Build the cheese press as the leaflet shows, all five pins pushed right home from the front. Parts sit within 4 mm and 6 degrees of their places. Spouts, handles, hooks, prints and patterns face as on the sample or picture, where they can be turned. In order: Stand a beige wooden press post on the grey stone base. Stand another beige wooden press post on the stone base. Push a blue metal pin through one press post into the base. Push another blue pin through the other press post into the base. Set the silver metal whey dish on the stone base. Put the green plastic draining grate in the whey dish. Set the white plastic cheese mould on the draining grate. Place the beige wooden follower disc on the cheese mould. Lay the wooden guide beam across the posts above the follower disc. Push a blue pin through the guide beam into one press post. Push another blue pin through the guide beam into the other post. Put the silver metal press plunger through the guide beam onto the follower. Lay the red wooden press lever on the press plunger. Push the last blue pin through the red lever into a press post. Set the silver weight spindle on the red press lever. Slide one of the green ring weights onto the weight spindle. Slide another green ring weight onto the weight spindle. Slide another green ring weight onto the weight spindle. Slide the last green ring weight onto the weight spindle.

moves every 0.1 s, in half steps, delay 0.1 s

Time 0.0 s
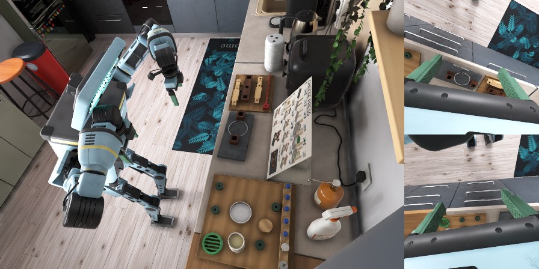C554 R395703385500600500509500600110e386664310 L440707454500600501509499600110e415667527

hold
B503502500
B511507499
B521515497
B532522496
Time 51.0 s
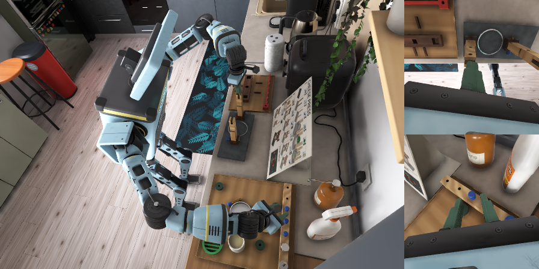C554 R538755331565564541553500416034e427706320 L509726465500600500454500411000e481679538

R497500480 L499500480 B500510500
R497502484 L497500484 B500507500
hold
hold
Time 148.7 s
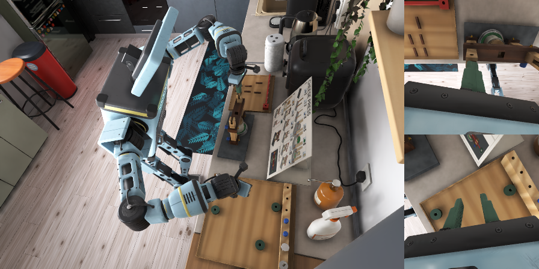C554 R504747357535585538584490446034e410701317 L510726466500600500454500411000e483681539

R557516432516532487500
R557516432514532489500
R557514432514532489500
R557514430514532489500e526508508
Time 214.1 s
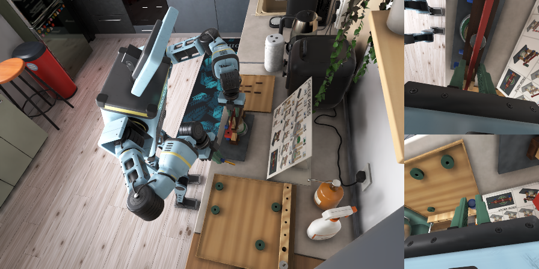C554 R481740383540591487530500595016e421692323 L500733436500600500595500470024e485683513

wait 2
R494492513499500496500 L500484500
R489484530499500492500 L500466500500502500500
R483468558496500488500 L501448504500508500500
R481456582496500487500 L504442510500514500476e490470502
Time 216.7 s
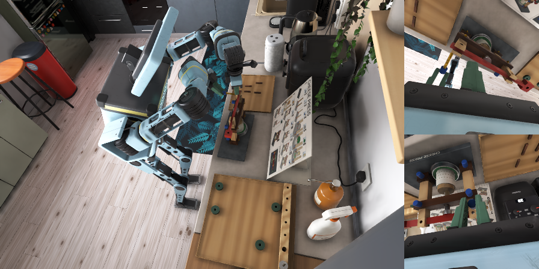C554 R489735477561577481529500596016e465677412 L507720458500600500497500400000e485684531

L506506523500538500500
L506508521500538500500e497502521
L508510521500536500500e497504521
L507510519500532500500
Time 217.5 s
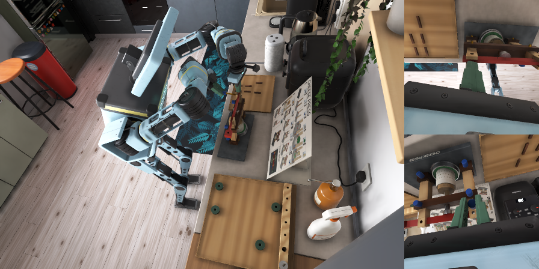C554 R489735477561577481530500596016e464677412 L509725466500600500454500411000e485689538

hold
hold
R503498493499498494500 L502508500
R504498487498498488500 L502516498
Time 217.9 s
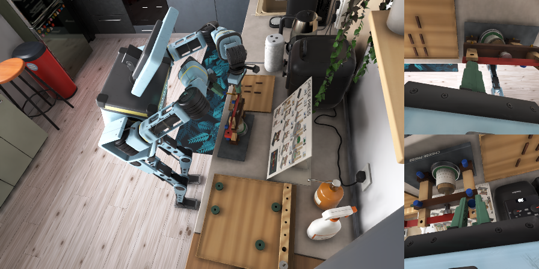C554 R489735476562576481529500596016e464677412 L510726466500600500454500411000e485689538

R506498485498498488500 L502518498
R508496488498498490500 L500516500
R513498492 L500514500
R515500493 L500518500
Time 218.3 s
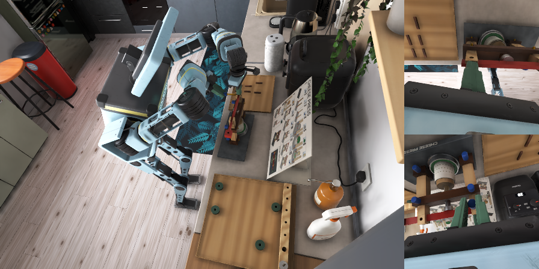C554 R490735474568571481528499596016e464675410 L510729466500600500454500411000e486691538

R517500493 L500518500500500500500
R519500495498500498500
R517500495
hold
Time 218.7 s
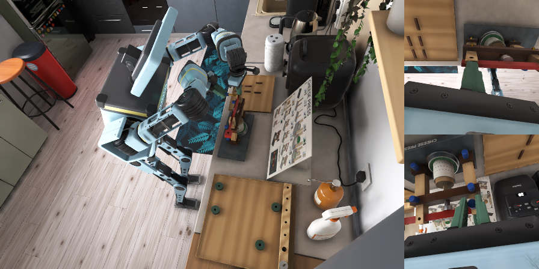C554 R492735473568571481528500596016e464675409 L510729465501600499454500411000e486691538

hold
R521498494
R531498491
R538500487
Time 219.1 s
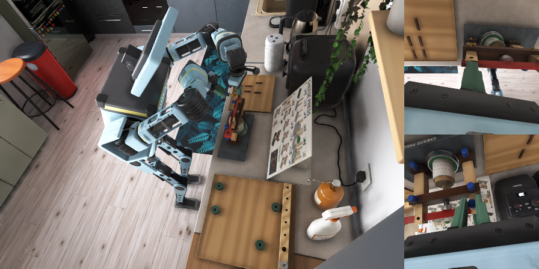C554 R493735473568571481528500596016e464676409 L510729465502600499454500411000e486691539

R540500487
R540500487
R538500487
R535500488
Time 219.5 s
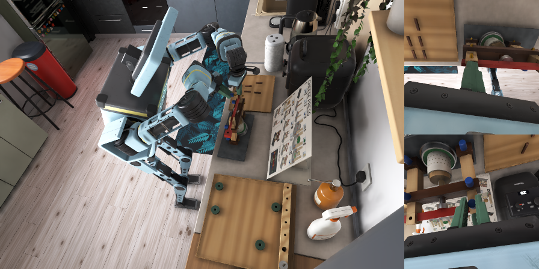C554 R499735471568571481527500596016e465676407 L510729465502600499454500411000e486691539

R529500491
R527500491
R525500492
R521500492
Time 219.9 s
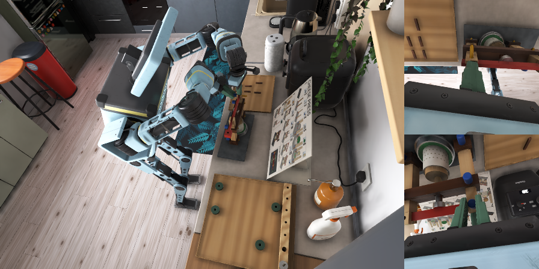C554 R502735470568571481527500596016e465677405 L510729465502600499454500411000e486691539

hold
hold
R510500496
R502500498500502498518
R502500498
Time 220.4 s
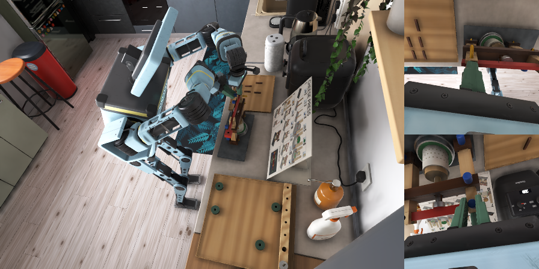C554 R503735470568571481527500596016e465677405 L510729465502600499454500411000e486691539

R504500499500500498500
hold
R500502502
hold
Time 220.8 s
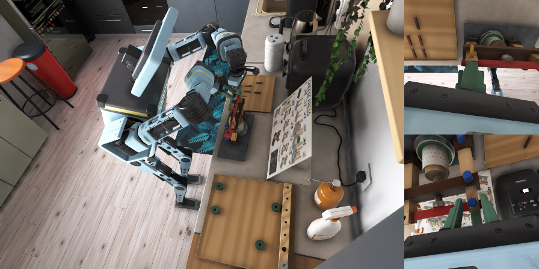C554 R503735470568570481528500596034e465677405 L510729466501600500454500411000e486691539

hold
hold
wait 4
R490492504 L500504500
R474482502 L500488500
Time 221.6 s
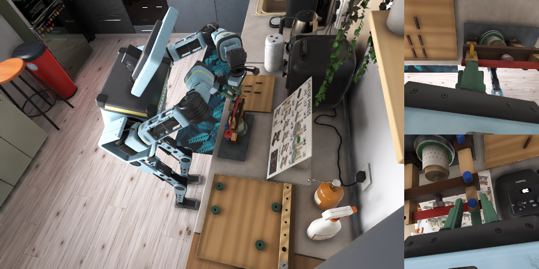C554 R502735470568570481528500596034e465677405 L510729466501600500454500411000e486691538

R458464477502502500500 L500464500
R446452446502506502492 L499446506500500500540e490460500
R451462427509518505500e486466440 L495458533500500500540e486464527
R461480423517532507500e480464442 L495478566500500500540e482486562
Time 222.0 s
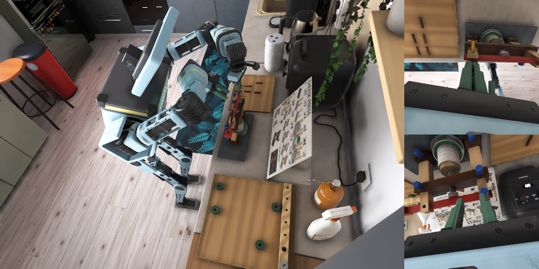C554 R493726463567571480531498595026e463671400 L510721467500600500454500411010e485687538

R470498430520542509500e483476448 L495498592500500500540e473496582
R475502435520544509500 L495500604500500500538e465492591
R475504435522546509500e491496449 L491502605e461498592
R475506433522546509500e481484448 L491504603e460510586
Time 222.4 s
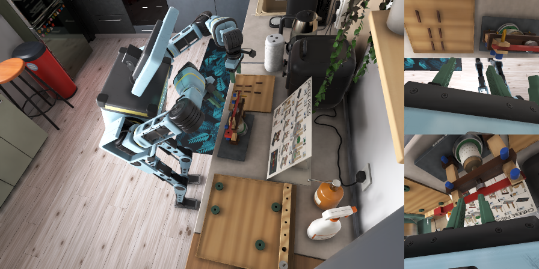C554 R487725448556578472558487581026e460666388 L509720487501600500454500411068e479684554

R475506435522546511500e479486445 L492504599e458516578
R475504437522546510500e482498438 L494504594e457518568
R476504439522544509500 L495504570e468516550
R476504439522544509500 L497502545e477508532
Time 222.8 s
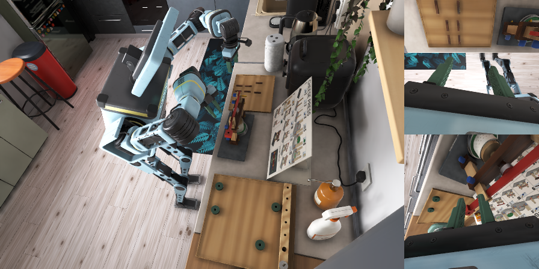C554 R481726434540586469582481554026e456664376 L507720508501600500454500411070e470687571

R475504437522544509500 L499502520
R475504437522546509500
R476504439522546509500
R478504441522544509500
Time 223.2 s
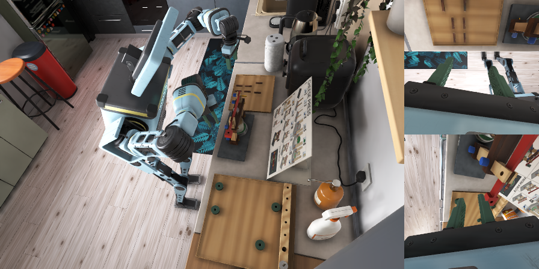C554 R476727420525593473596480520026e451667361 L507721512501600500454500411070e467688576

R483506438523544506500 L500500500
R487506435523544504500
R493508432520544501500e446526430
R498508429520546499500e440528433
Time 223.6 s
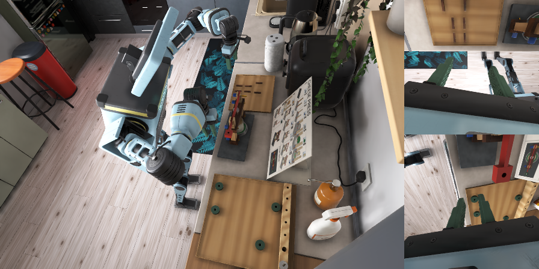C554 R473728407514598483597484484026e442673344 L507720512500600500454500411070e467688576

R504510426520546497500e436534434
R507514424517546495500e435536440
R515514422515546491500e438540447
R521516419514546489500e441548453
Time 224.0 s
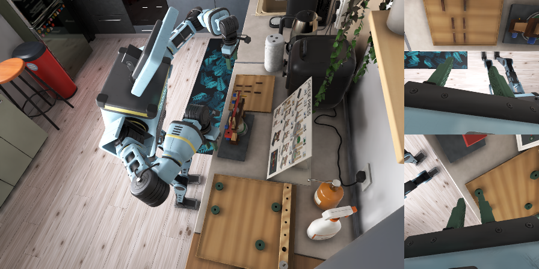C554 R474730391513599493585485450026e428680330 L507721512500600500454500411070e467688576

R527516416512546488500
R532518413510546486500
R536522411508546485500
R540520410507546481500
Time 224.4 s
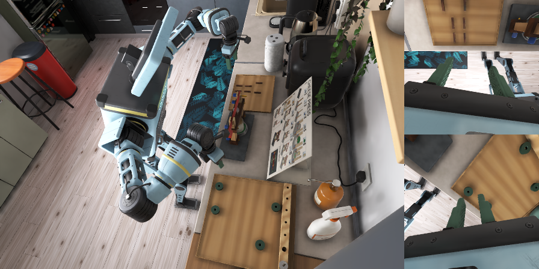C554 R480734373520598497561485422026e416689321 L507721512500600500454500411070e467688576

R546520409505546479500
R550522409503546479500
R553524408502546477500
R553524406502544477500
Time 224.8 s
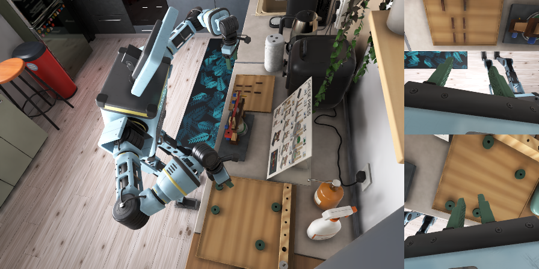C554 R491738353533594491528481406026e408696318 L507720512500600500454500411070e467688576

R555524404500544476500e487510494
R555524406500544476500
R555522408500544476500
R553522406500544476500
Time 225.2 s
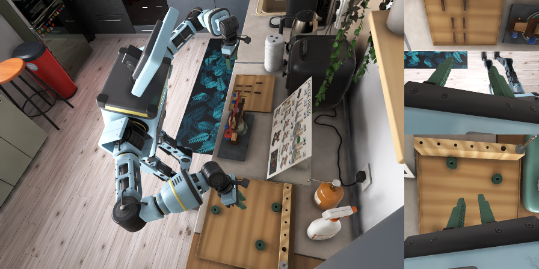C554 R502743333544588480492481402026e406699317 L507721512500600500454500411070e467688575

R553522406500544476500
R553520406500544476500
R555520406500544476500
R553520408500544476500e543502513
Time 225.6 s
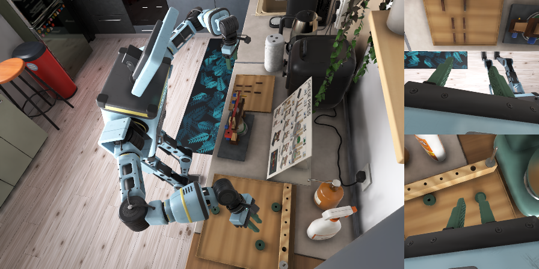C554 R514748312549580465457487410026e410702317 L507720512500600500454500411070e467688575

R552520410500544476500
R549518415500542478500
R538516435501532482500
R526508459500520488500
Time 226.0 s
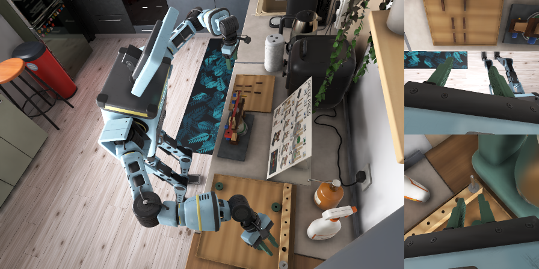C554 R523753295548573452433496426026e420703321 L507721512500600500454500411070e467688575

R515502481499510494500
R506500497
hold
hold
R505508495
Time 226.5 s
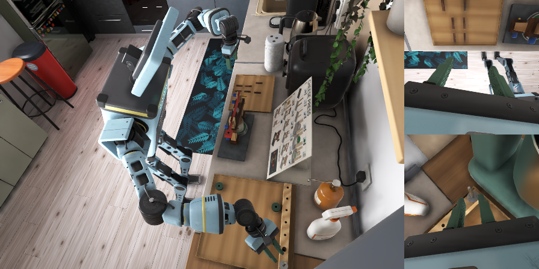C554 R527754289547571447426500433026e424704323 L507721512500600500454500411070e467688575

R511518490500498498500
R514526487502498498500
R516528485
R516528485
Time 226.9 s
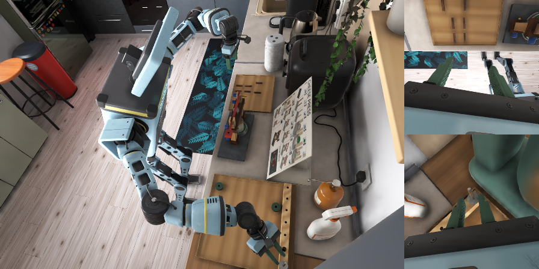C554 R529757287548571448426501432026e426706323 L507721512500600500454500411070e467688575

R514524486
R510520488
R509514490
R505508495
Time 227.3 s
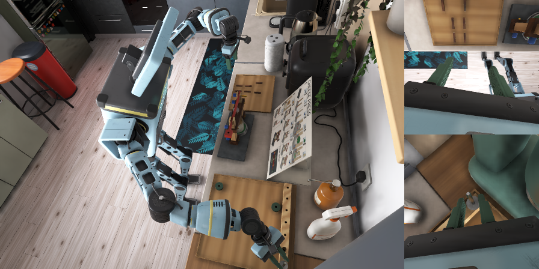C554 R532763284548571449426501433026e430709326 L507721512500600500454500411070e467688575

hold
R500500500
R500500500500500500474
hold
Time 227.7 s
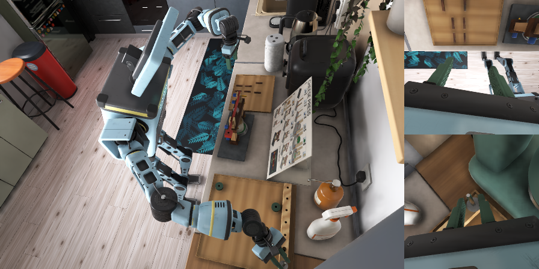C554 R532764283548571448426501432025e431709326 L507720512500600500454500411070e467688575

hold
hold
hold
hold
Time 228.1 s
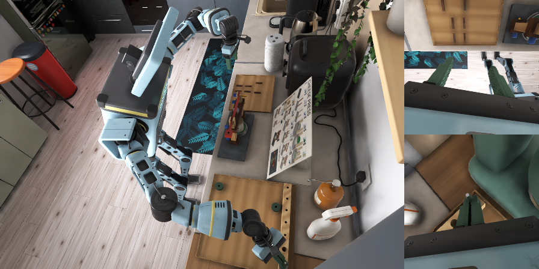C554 R532764283548571448426501432003e431709326 L507721512500600500454500411070e467688575

hold
hold
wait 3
R498498500
hold
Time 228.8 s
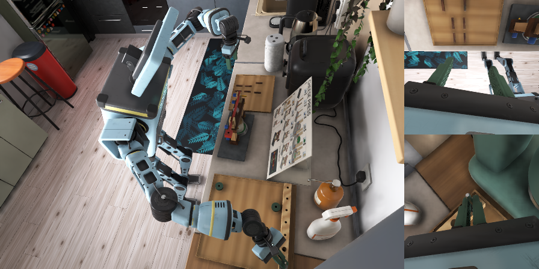C554 R532764283548571448426501432006e431709326 L507721512500600500454500411070e467688575

hold
hold
R500484500
R500466500
R500440500
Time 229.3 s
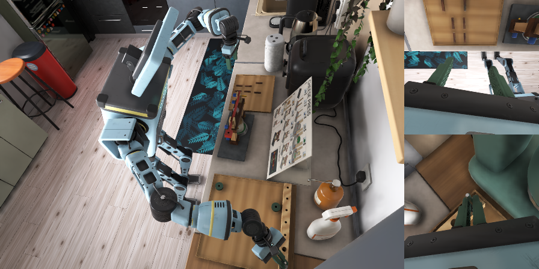C554 R532762283548571448426501432006e431709326 L507721512500600500454500411070e467688575

R497422505500498500500e489464494
R492416526500492500500
R484428551500486502500
R476448577500480502500
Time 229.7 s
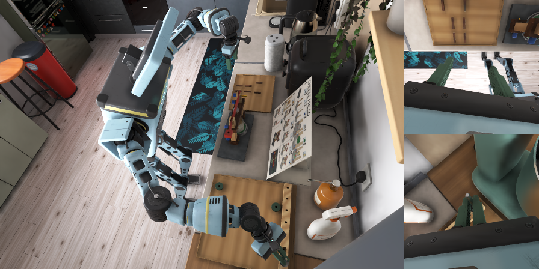C554 R532747286550571450428501430006e428702324 L507721512500600500454500411070e467688575

R473464594502474500500
R472474600502472500500
R471476602500472500500
R471474604500472500500e462490488
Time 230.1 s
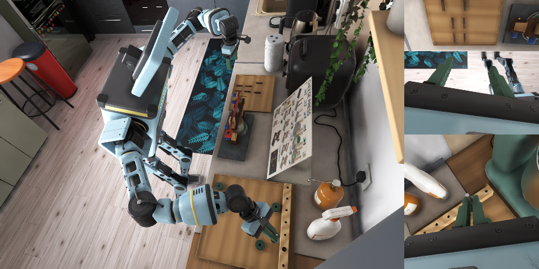C554 R526738304558571459441501419006e417700320 L507721512500600500454500411070e467688575

R469474605500472500500
R469474605502472502500
R469478605502472502500
R471474604500472500500
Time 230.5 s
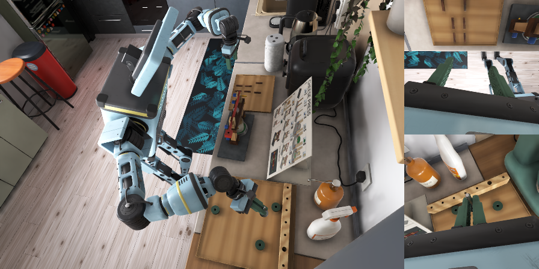C554 R518732326565571471459500409006e409699318 L507721512500600500454500411070e467688575

R469474605500472500500
R469472605500472500500
R469474605502472502500e500484500
R469474605502472502500e507480503
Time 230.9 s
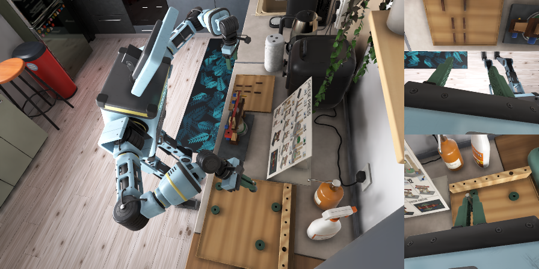C554 R511726348570570485478500402006e407698317 L507721512500600500454500411070e467688575

R469472603500472500500e511482504
R469474603500472500500e516482510
R467472605500472500500
R467474605500472500500
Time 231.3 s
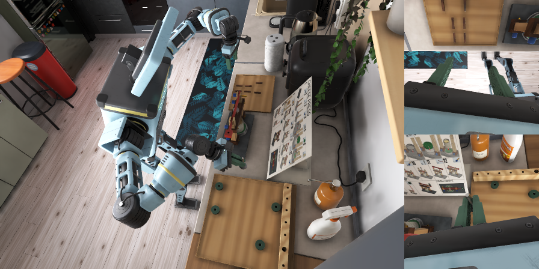C554 R504720371571571499499500400006e409694318 L507720512500600500454500411070e467688575

R469474603500472500500
R471480606500476500500e540466522
R475490604502484500500
R479502603502490500500
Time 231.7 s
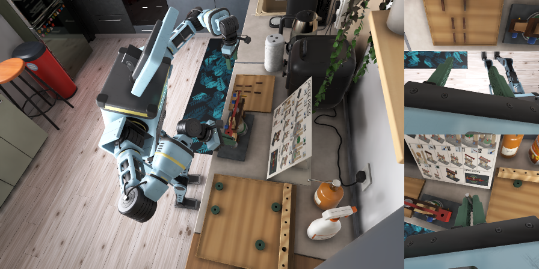C554 R497715393570571513519499402006e417688322 L507720512500600500454500411070e467688575

R483512594
R492518560
R496522527e521492515
R499516506
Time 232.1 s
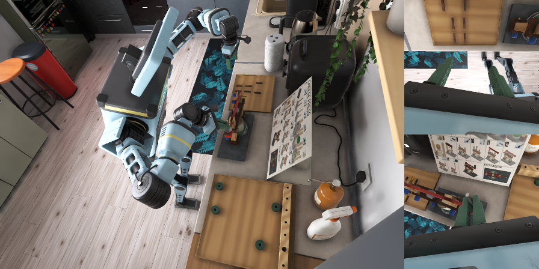C554 R493717411569571516523500403006e429683330 L507721512500600500454500411070e467688575

hold
hold
hold
R500508502
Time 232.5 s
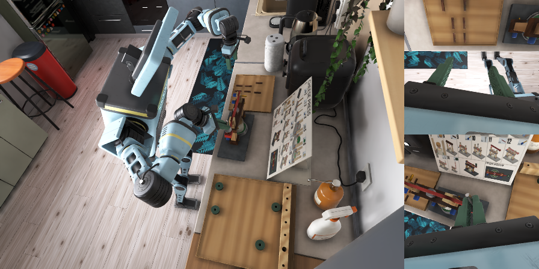C554 R493719412569571516523500403006e430682330 L507721512500600500454500411070e467688575

R499514504498500502500
R499516504
R500514502
R500510502
